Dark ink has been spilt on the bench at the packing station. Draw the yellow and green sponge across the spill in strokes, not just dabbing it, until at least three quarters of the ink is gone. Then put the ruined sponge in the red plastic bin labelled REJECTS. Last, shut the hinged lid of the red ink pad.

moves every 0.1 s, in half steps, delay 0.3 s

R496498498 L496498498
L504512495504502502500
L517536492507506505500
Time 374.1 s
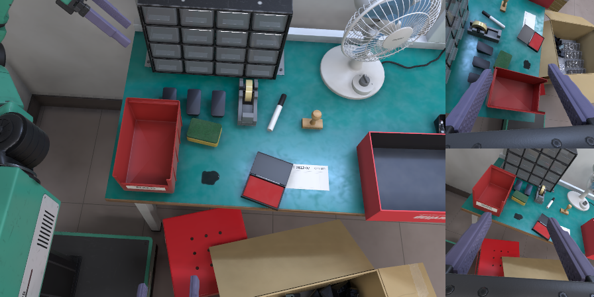C566 R482675266501546589596476512080e437698187 L454669391567571479515459410080e371680383

L529560489509512510500
L539578487513516515500
L541588486515516515500
L542590484516516514500
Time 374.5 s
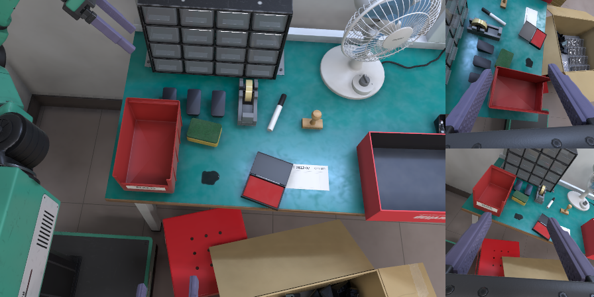C566 R482675266501546589596476512080e437698187 L457674390564574479513462408080e371680383

L542590484516516514500e527498514
L543590486515516515500e536496518
R498500499 L543590486515516515500e539490520
L544590485516516514500e544488519
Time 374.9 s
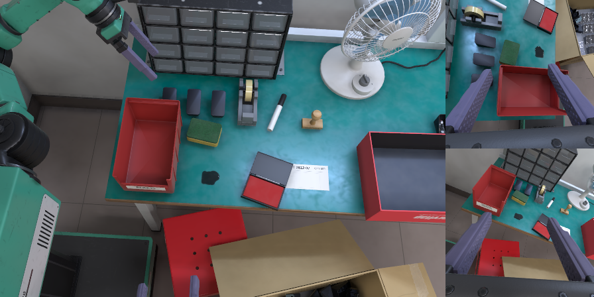C566 R482675266501546589596476512080e437698187 L466691387554582480506472404080e373679385

L544590485516518514500e555490520
L545588487516516514500
L542588488516516514500
L541590487516516514500
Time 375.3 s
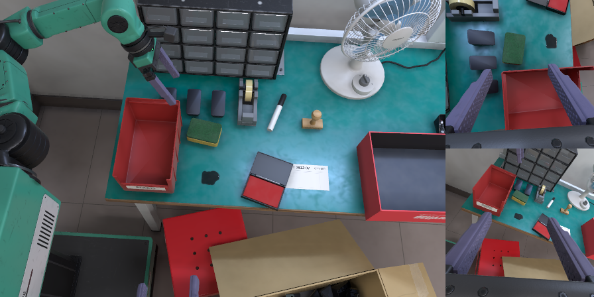C566 R482675266501546589596476512080e437699187 L477714383540590484495484401080e382678389

L538586488516516514500
L530580491514514513500
L518566495511510509500
L505548498507506505500
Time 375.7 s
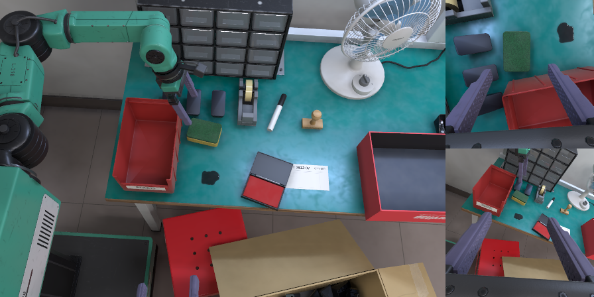C566 R482675266501546589596476512080e437698187 L487734381527596490483494402080e396676393

L497526501504504502500
L497508501
L498500499
hold
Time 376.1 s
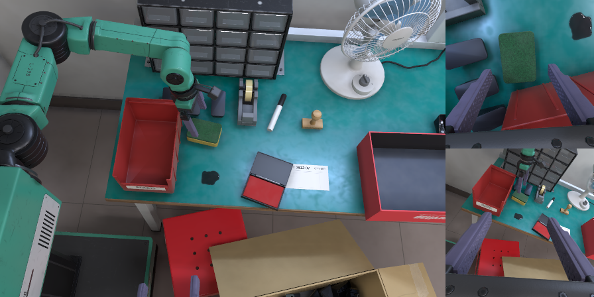C566 R482675266501546589596476512080e437698187 L490748380520598494476499403080e407676393

hold
hold
hold
L496496498
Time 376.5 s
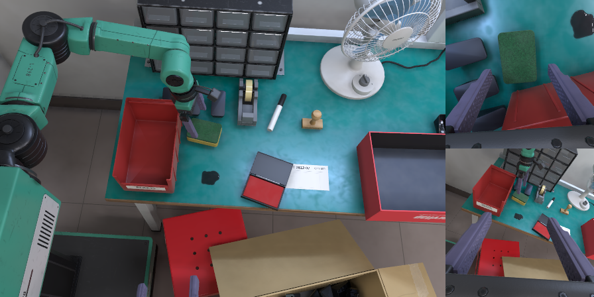C566 R482675266501546589596476512080e437698187 L490748380520598495476500403080e408676393

hold
hold
L501502498
L511522496
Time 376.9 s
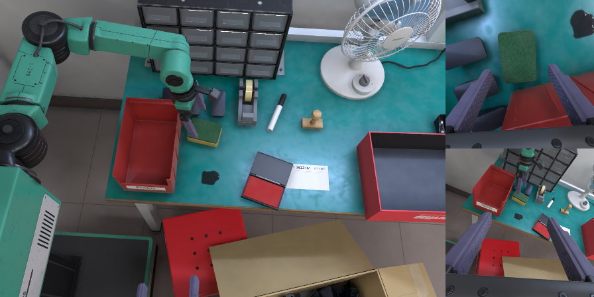C566 R482675266501546589596476512080e437698187 L490748380520598495476500403080e408676393

L522544495
L527558494
L522564495
L512554497
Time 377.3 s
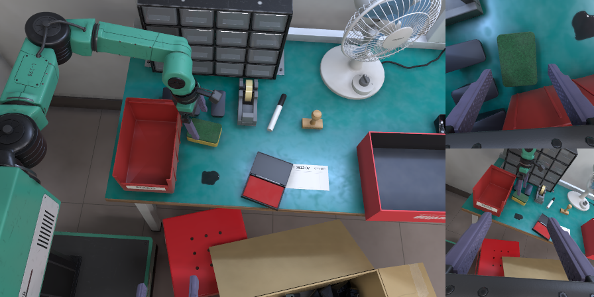C566 R482675266501546589596476512080e437698187 L492752380520598495476500403080e409677393

L503538497
L499518497
L498504499
hold
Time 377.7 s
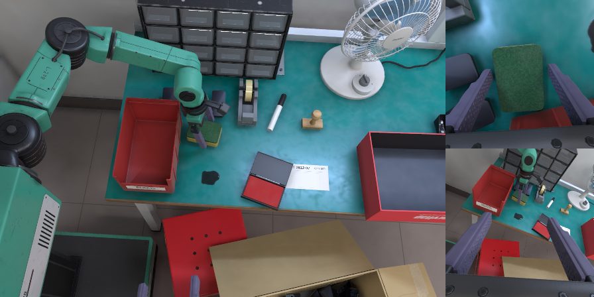C566 R482675266501546589596476512080e437698187 L496764379519598495476499403080e417679392

L498498499501500498462
hold
hold
hold
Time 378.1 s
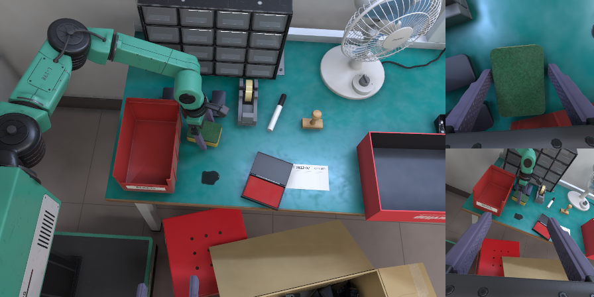C566 R482675266501546589596476512080e437698187 L496766379520598495476500403080e418680392

L498498499
hold
hold
hold
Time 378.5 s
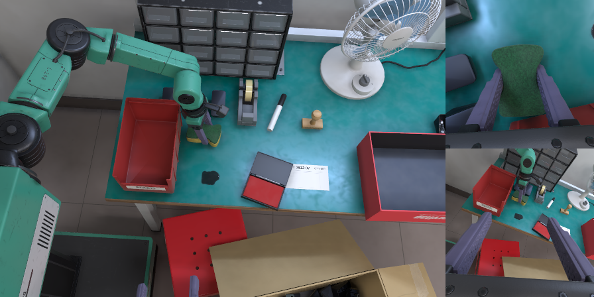C566 R482675266501546589596476512080e437698187 L496766379521598495476500403044e418679392

L503478484500490500500
L507462464500480500500
L513472436500474500500
L518492416500474500500
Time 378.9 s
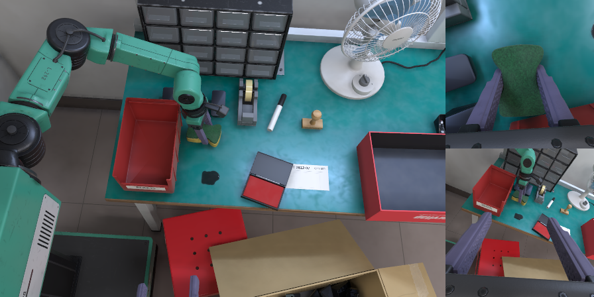C566 R482675266501546589596476512080e437698187 L496766379520598495477500403044e418679392

L515514428502478501500
L508528451500482500500
L502526461500488500500e533500489
L500514461500496500500e529496489
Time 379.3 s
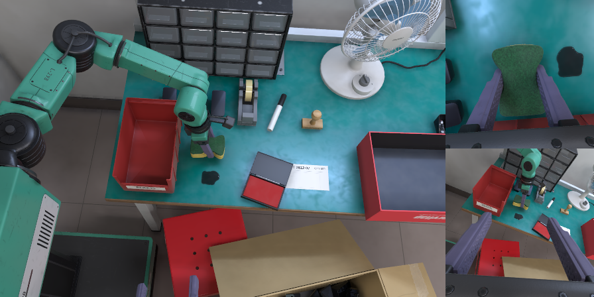C566 R482675266501546589596476512080e437698187 L499761366521598498493500400044e422680391

L499504449e525504489
L498502436e531508485
L500500430
L500500432
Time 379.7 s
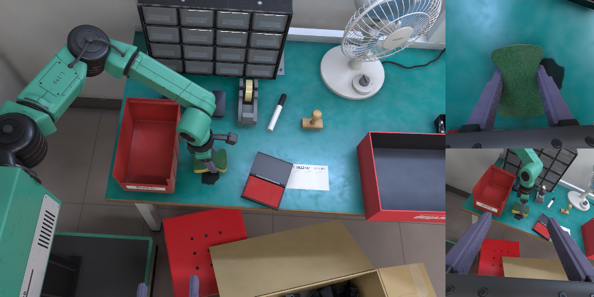C566 R482675266501546589596476512080e437698187 L501766356521598501503500400044e429680388

L498500440
L498500455
L498500490
L497500527
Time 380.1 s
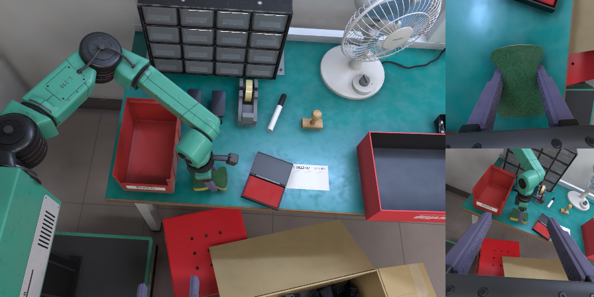C566 R482675266501546589596476512080e437699187 L501766342521598501502501400044e436681385

L498500549
L497500556
L496500557
L497500556
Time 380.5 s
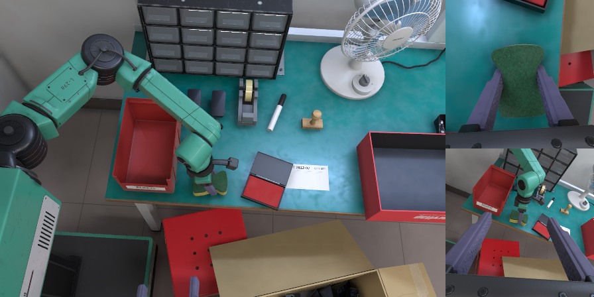C566 R482675265501546589596476512080e437699187 L501766341521598501502500400044e437682384

L499500546
L498500530
L498500499
L499500469
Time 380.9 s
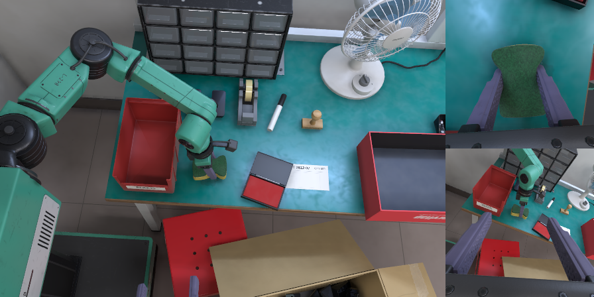C566 R482675266501546589596476512080e437699187 L501766352521598500502500400044e431681387

L500500450
L501500444
L501500439
L500500441e532500482
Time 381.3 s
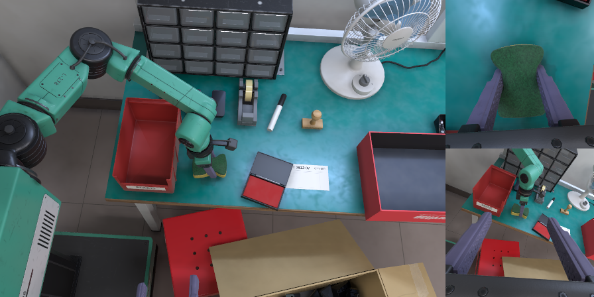C566 R482675266501546589596476512080e437699187 L500766352521598501502500400044e431681387

L498500451e527500484
L498498464e518500488
L498498499e500500500
L497500536e482498512
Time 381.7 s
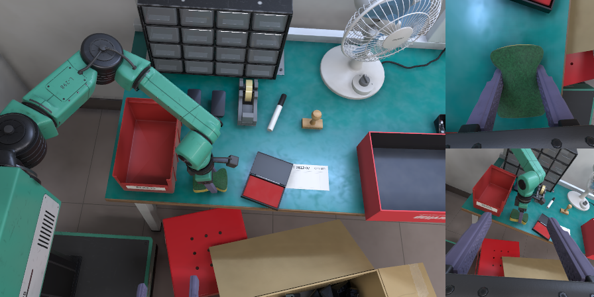C566 R482675266501546589596476512080e437698187 L501766340521598501502501400044e437682384

L496500557e473496516
L497500562
L498500565
L498500563
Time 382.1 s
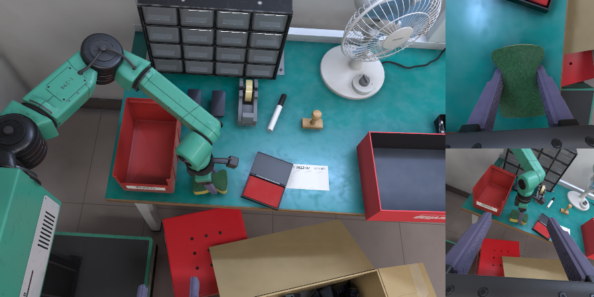C566 R482675265501546589596476512080e437698187 L501766341521598501502501400044e437682384

L498500554
L497500540
L498500523
hold
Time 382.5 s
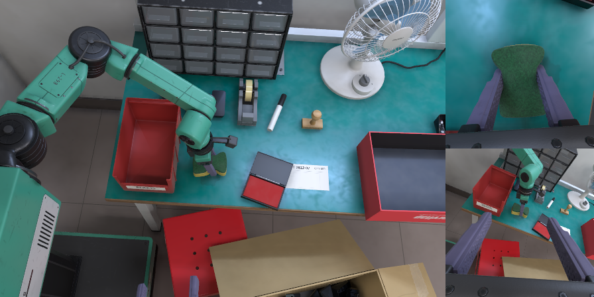C566 R482675266501546589596476512080e437698187 L501766356521598500502500400044e430681388

hold
hold
L498474499
L498444499
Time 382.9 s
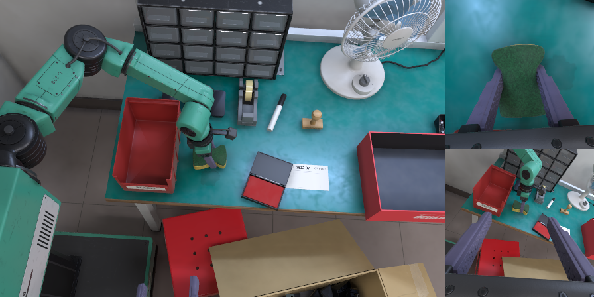C566 R482675266501546589596476512080e437698187 L500766360521598500502500400044e427681389

L498418499500502500500
L498402499
L499396497500502500500
L495396498
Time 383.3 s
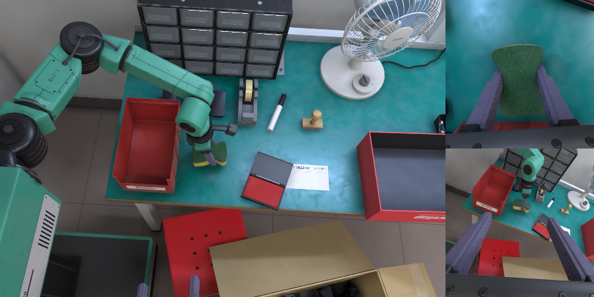C566 R482675266501546589596476512080e437698187 L500759360521598501502500400044e426679389

L476406500499504502500
L452422500
L422452503
L402480505500502500500
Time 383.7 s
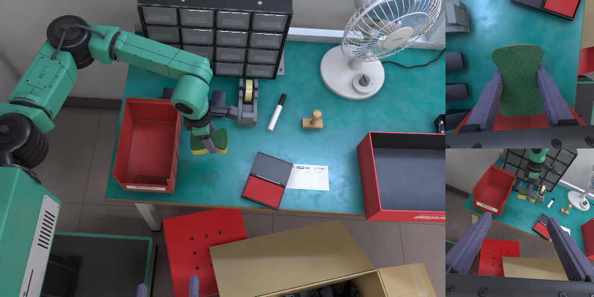C566 R482675266501546589596476512080e437698187 L500737360521598500500500400044e422676391

Re502498501 L395492506500504500500e402512505
L393496505e398518494
L395504504498502504500
L404518505500504504500
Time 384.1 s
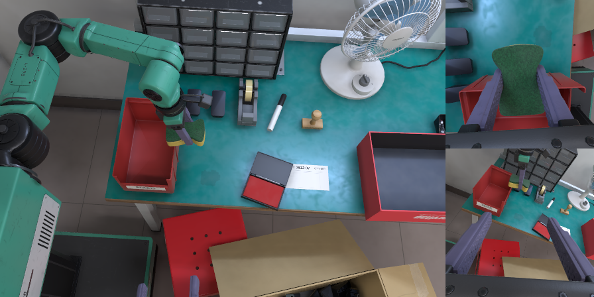C566 R482675266501546589596476512080e437698187 L485728361522598500499500400044e407676393

L433550503
L465584500499502502500e461500485
L487600499499502502500e493500497
L496600500e509502504
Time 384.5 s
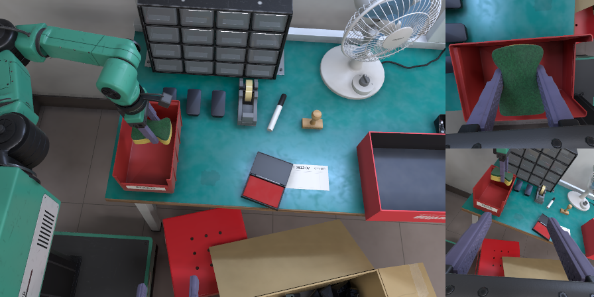C566 R482675266501546589596476512080e437698187 L462731363522598500496501400044e384679390

L498592499500502500500
L496582498
L496560498
L498538499499500497536
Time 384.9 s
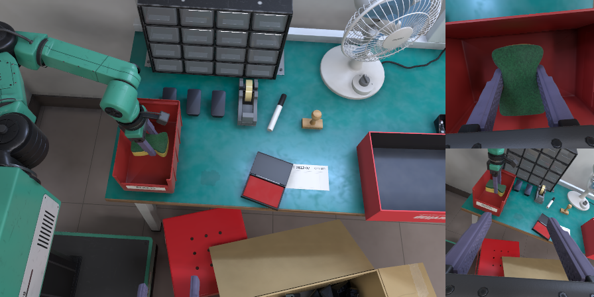C566 R482675266501546589596476512080e437698187 L459753363520598499495500400044e381679388

L498518499
L498504499500500500500
L498498499
hold
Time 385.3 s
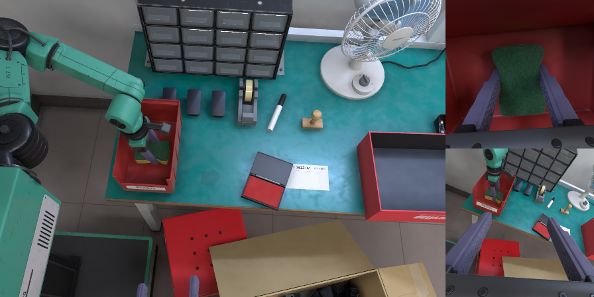C566 R482675266501546589596476512080e437698187 L459765363521598499494500400064e385678390

hold
L498468499497502497500e474506490
L501436498492502492500
L500412496490504489500
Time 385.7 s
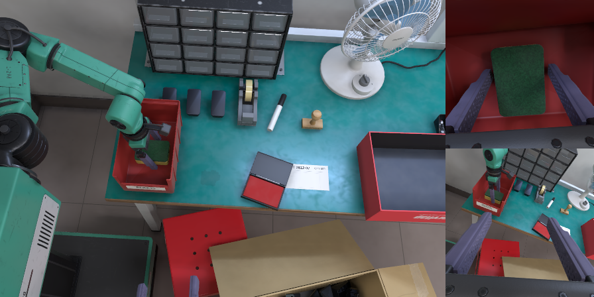C566 R482675266501546589596476512080e437698187 L459765363521598499494500400080e386678390

L501396494488504488500e446500474
L504388495486504487500e457510474
L513390495486506487500e476514485
L543410493483506484500e513514506
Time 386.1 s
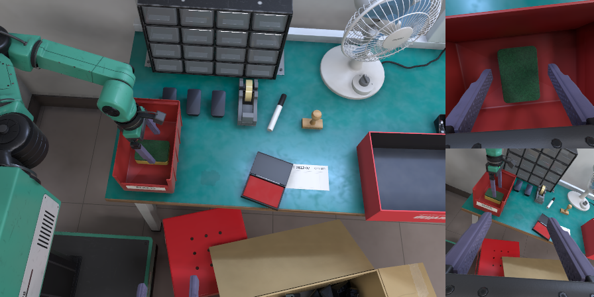C566 R482675266501546589596476512080e437698187 L459750362527596493492495400080e377678387

L576438492481506483500e551508527
L598476491483506484500e576504536
L608508489485504485500e581498534
L610524490485504485500e586494527
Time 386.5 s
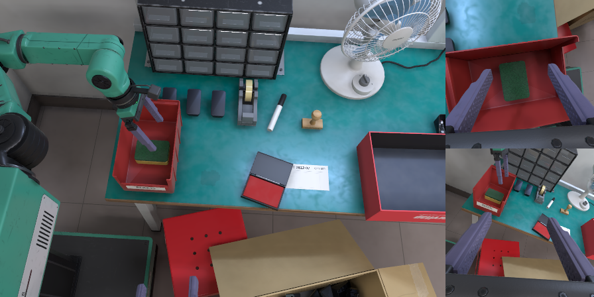C566 R481675266501546589596476512080e437698187 L464731361535592483488486402080e372681384

L607528491487504485500e585496520
L607528491487504485500
L607528491488502484500
L607528491488502484500
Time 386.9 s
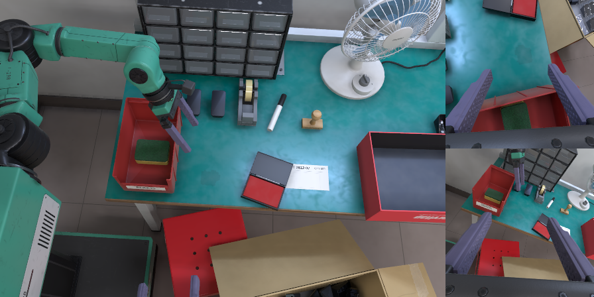C566 R482675266501546589596476512080e437698187 L489731359544584469482474405080e390681391

L607528491488502484500
L609530491487502485500
L608528493489502484500
L604528493489502484500
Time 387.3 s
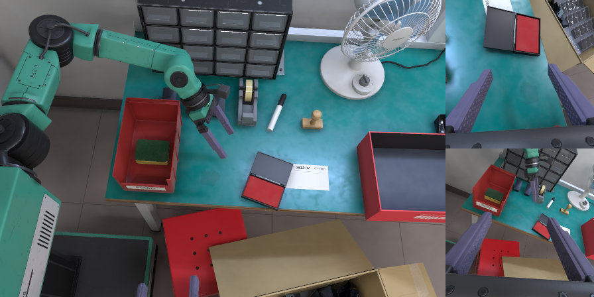C566 R482675266501546589596476511080e437698187 L510737358550577460476468408080e410679393

L595524494489502486500
L573518493492500488500
L546512494495498491500
L521504496498498495500
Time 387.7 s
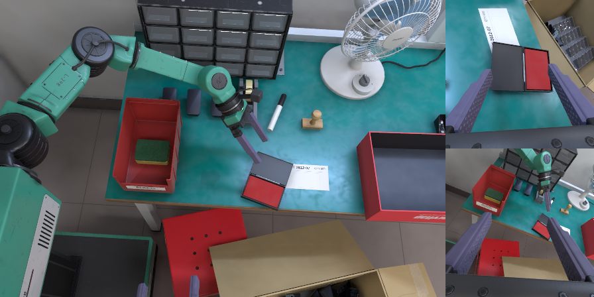C566 R482675266501546589596476511080e437698187 L536744356555567450470460413080e431680387

hold
hold
hold
L498524495
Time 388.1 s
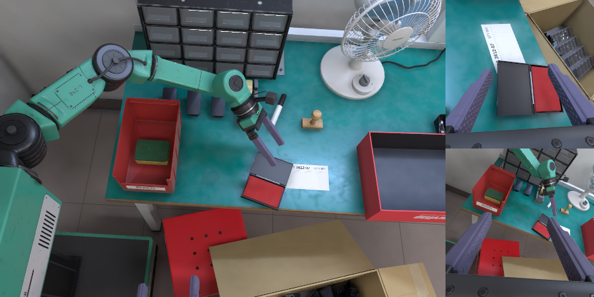C566 R482675266501546589596476512080e437698187 L545747355558562448468459415080e440686381

L498550490500502500500
L497558488e517526481
L496554489
L496542494
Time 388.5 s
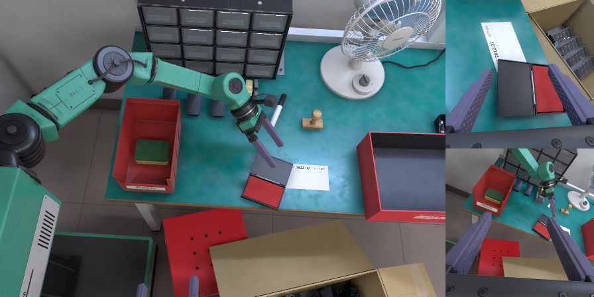C566 R482675266501546589596476512080e437698187 L545749355559562448468459415080e441687381

L496528494
L495512496
hold
L496504498
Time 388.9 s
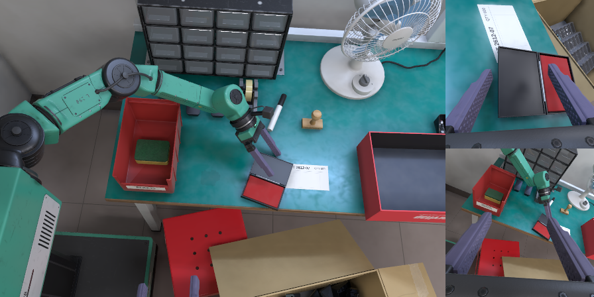C566 R482675266501546589596476512080e437698187 L545761353558562447467459415080e443692377

hold
hold
L496500498
L497496497
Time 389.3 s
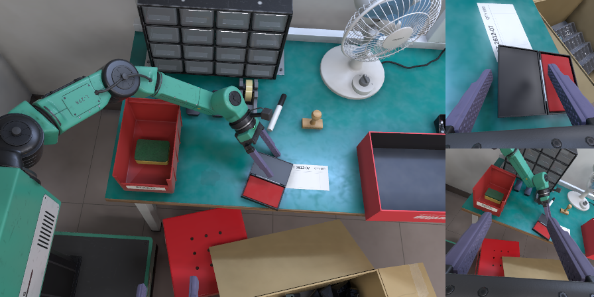C566 R482675266501546589596476512080e437698187 L545762353559562448467460415080e443693377

L493494490
L491492485497500501500
L492484488492500503500
L495478496484500506500
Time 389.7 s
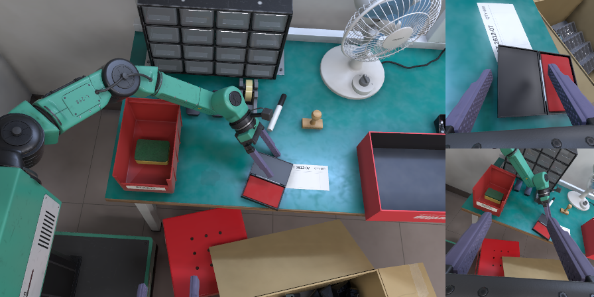C566 R482675266501546589596476512080e437698187 L544762352558562448467459415080e443693377

L498474499479500508500
L498470499476500509500
L497464497476500509500
L494460493479500508500
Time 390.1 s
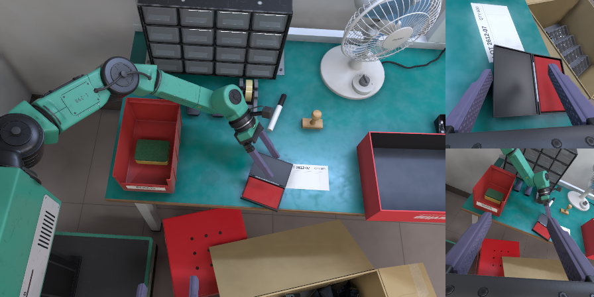C566 R482675266501546589596476512080e437698187 L543758351556560443469451418080e443692378

L491454485487500505500
L490450478
L486452468501500498500
L482458457506502496500
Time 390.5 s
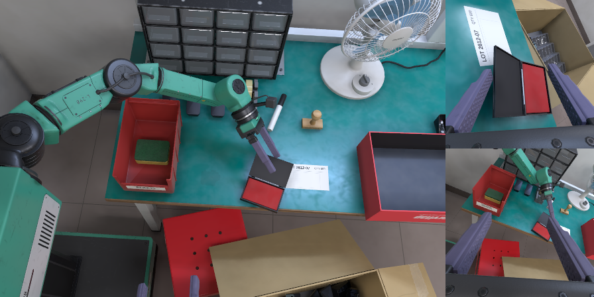C566 R482675266501546589596476512080e437698187 L543751350553553434473437427080e444692377

L477470448511502496500
L477482444516500494500
L475496443517500492500
L475506443518502493500
